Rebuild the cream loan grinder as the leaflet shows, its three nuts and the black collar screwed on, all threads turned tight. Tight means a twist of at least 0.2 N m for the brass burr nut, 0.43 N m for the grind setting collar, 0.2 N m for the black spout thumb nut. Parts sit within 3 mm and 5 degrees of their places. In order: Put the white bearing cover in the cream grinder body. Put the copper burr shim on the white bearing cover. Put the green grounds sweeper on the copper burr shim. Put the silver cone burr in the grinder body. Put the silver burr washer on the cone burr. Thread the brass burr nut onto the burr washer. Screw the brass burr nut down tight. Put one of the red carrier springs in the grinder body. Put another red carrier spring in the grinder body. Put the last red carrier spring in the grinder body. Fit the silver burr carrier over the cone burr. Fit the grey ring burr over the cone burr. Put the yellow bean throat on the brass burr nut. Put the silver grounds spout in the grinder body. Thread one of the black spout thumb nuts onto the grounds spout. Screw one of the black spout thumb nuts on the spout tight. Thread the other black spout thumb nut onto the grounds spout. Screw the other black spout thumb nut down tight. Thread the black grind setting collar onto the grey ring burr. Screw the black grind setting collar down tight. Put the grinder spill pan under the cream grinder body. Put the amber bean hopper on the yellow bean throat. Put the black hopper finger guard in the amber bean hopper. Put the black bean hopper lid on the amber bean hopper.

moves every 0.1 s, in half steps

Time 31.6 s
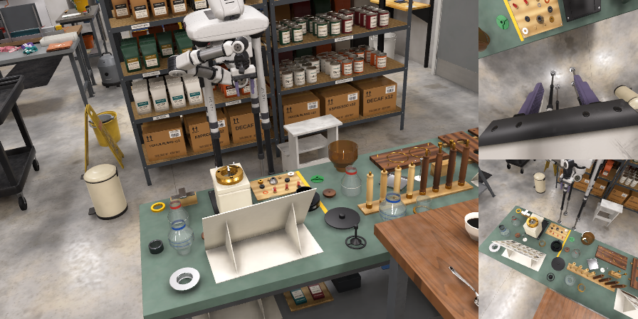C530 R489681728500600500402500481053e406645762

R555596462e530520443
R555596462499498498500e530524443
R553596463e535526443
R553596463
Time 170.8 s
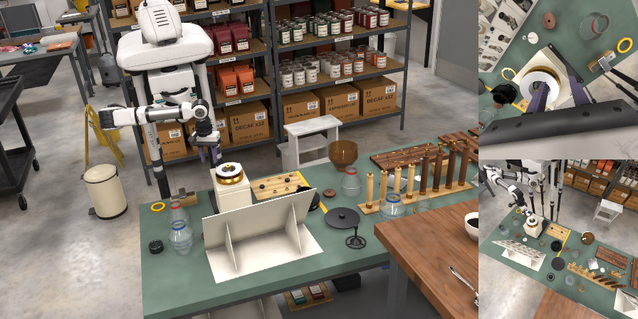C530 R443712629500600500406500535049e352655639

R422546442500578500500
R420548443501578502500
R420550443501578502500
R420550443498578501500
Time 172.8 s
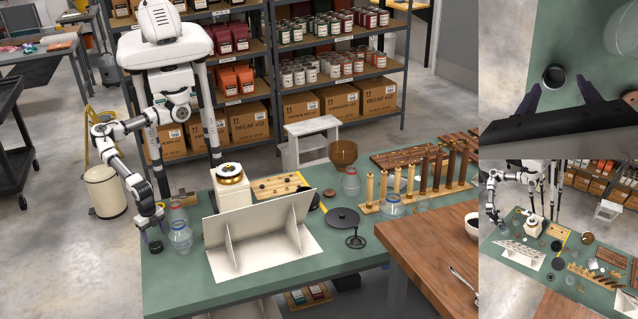C530 R382767585500600500574500568070e333680655

hold
hold
R499504496
R496510495
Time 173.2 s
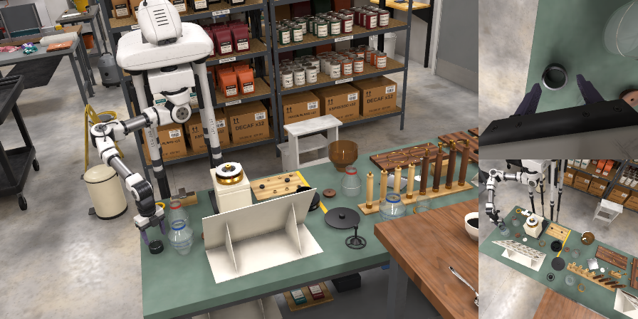C530 R382767584500600500574500568070e333680655

R496518493
R496524493
R497526497
R498522499
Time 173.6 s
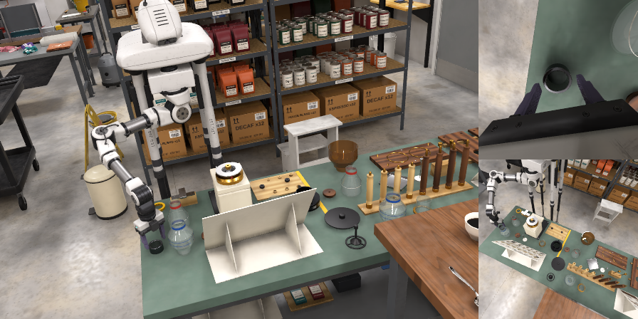C530 R381772583500600500573500568070e334682654

R499516498
R500510500
R500506500
hold
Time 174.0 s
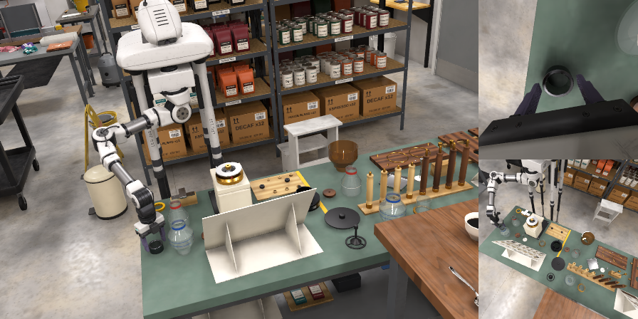C530 R381774583500600500574500568070e334684653

hold
R502500499500500500460
R500500500500500500460
R500500500500500500460
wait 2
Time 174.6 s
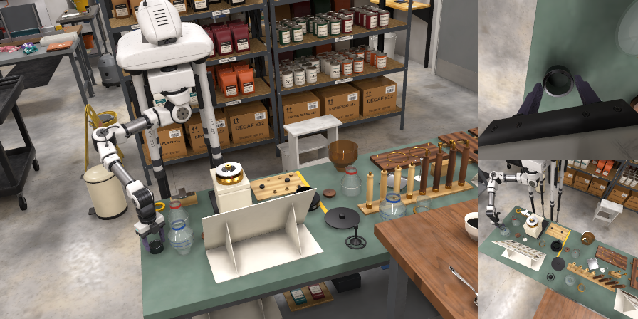C530 R381774583500600500574500568058e334684653

R500500500500500500460
R500500500500500500490
R500500500500500500490
R500500500500500500490
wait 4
R500490500
R502476499500498500500
R504452501498494501500
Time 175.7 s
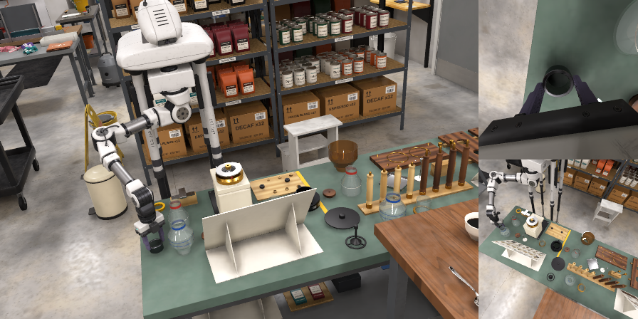C530 R381772583500600500573500568057e334683653

R509428501500488500500
R513408500500482500500
R516396499500476500500
R521392500500472500500
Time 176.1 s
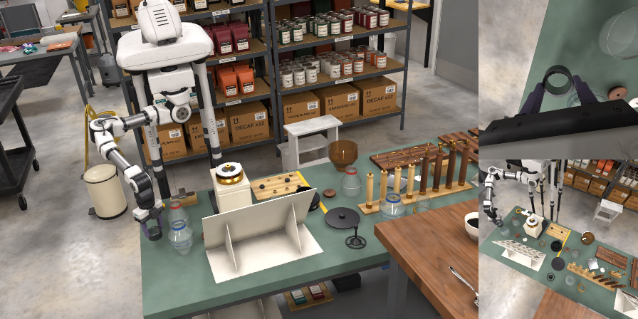C530 R384754583500600500564501577057e333672655

R523392501500470500500
R526396503500466500500
R532404501502458499500
R547420502502442499500
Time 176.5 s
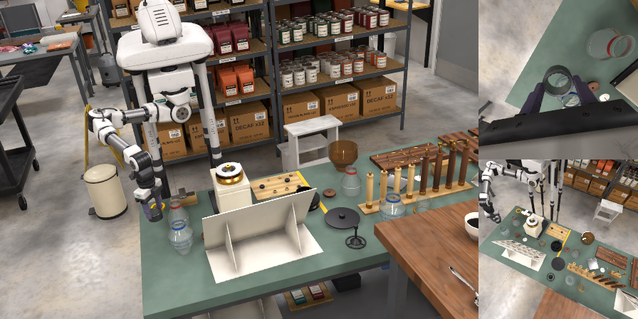C530 R390733584500600500542500591057e335662655

R561436502500424500500
R572450503499408498500
R579458505501400498500
R581462506502396499500
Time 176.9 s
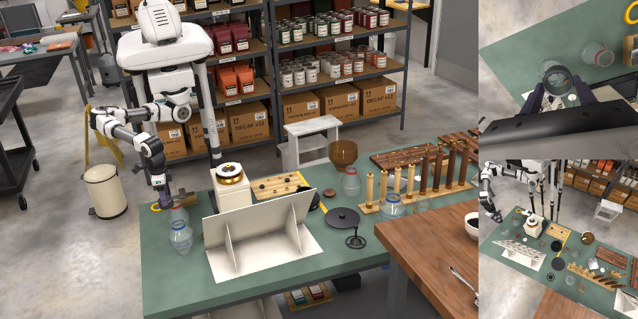C530 R405721585500600500480500598057e341659649

R581462504500396500500
R581462504499396498500
R581462504499396498500
R579464505499400498500
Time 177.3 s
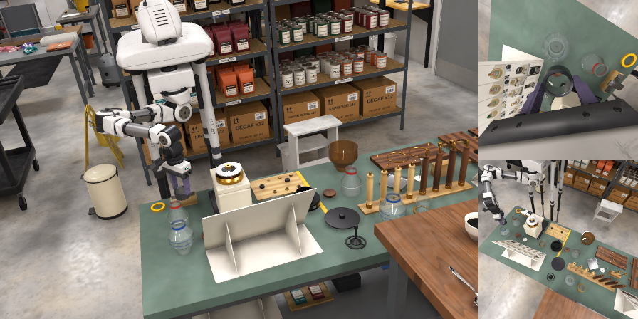C530 R422713586500600500418500557057e349659640

R573466505500408500500
R556474504500430500500
R536482502500454500500
R517492501500478500500
